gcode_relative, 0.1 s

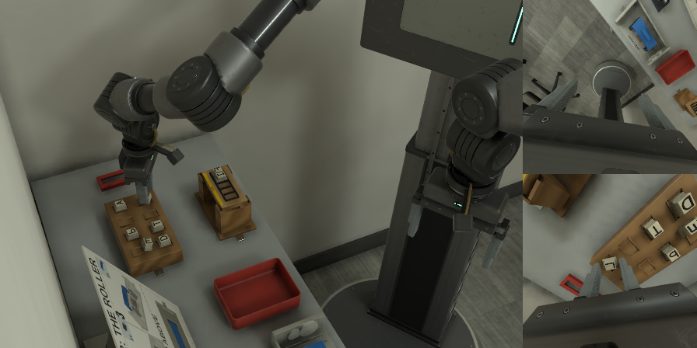R 340 -552 850, 0 -1 -100, 90 43 0, 33. L 370 112 1120, 0 0 -100, 0 -100 0, 110. Base. Camera 1111 214 1905, -62 -38 -68, -53 85 2

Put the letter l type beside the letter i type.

T1 G91 G1 X0.0 Y0.0 Z-0.5
